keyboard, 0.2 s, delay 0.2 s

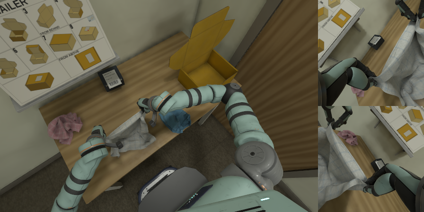R -46 715 308, 0 100 -1, -80 1 60, 0, tips 13 30 105, 18 41 105, 4 43 107. L -219 715 181, 0 100 -1, 42 -1 -91, 0, tips 10 -33 104, 18 -40 105, 3 -42 105. Base. Camera 897, 3 91 42, 100 -3 0

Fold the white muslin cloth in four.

R> a8 f12 w11 L> a8 f12 w11 q1
